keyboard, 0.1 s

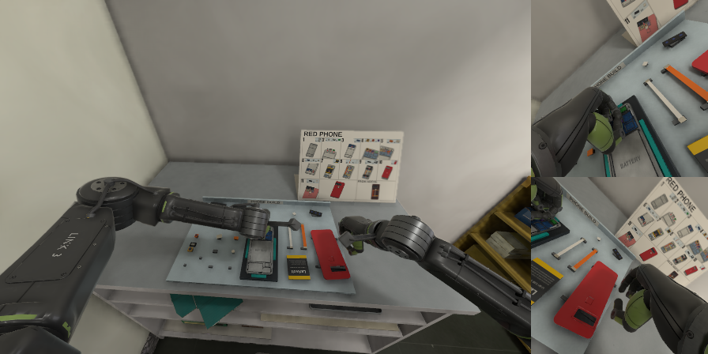R 242 487 303, -1 100 1, -7 -1 100, 5, tips 17 33 106, 18 61 108, 6 44 75, -10 40 66, -21 39 60. L -6 535 376, 1 100 2, -6 2 -100, 0, tips 15 -39 103, 20 -50 104, 6 -43 69, -10 -40 62, -21 -39 56. Base. Camera 558, 0 61 80, 100 0 0

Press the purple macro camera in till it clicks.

L> f2
